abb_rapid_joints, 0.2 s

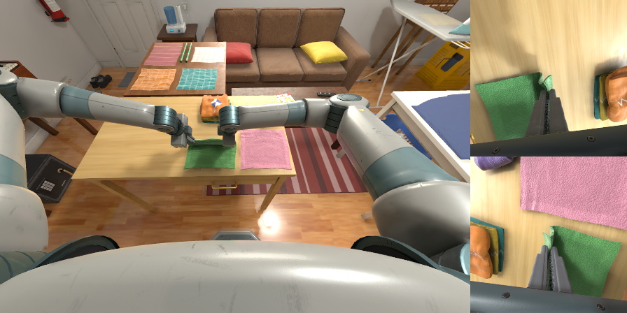R joints 73 15 -96 104 48 -82 4, 604 36 838, 39 7 -92, -92 1 -39, 5. L joints 92 43 -121 118 50 -57 1, 603 213 838, 39 -7 -92, 92 1 39, 4. Torso joints 729. Base. Head 0 57. Camera 126 1 1440, 54 0 -84, 0 -100 0
T_ROB_R: MoveAbsJ [73.3,14.8,-95.8,104.4,47.9,-81.6,4.0], vmax, fine, tool0;
T_ROB_R: g_MoveTo 5.4;
T_ROB_L: MoveAbsJ [91.9,43.1,-121.5,117.8,49.5,-56.5,1.1], vmax, fine, tool0;
T_ROB_L: g_MoveTo 4.1;
Set_torso [728.6];
Set_base [0.0,0.0,0.0];
Set_head [0.1,57.3];

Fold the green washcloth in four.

T_ROB_R: MoveAbsJ [72.2,14.8,-98.0,110.7,40.5,-85.3,10.2], vmax, fine, tool0;
T_ROB_R: g_MoveTo 6.9;
T_ROB_L: MoveAbsJ [88.8,45.4,-120.9,124.7,37.6,-61.5,8.8], vmax, fine, tool0;
T_ROB_L: g_MoveTo 0.0;
Set_head [0.0,57.2];
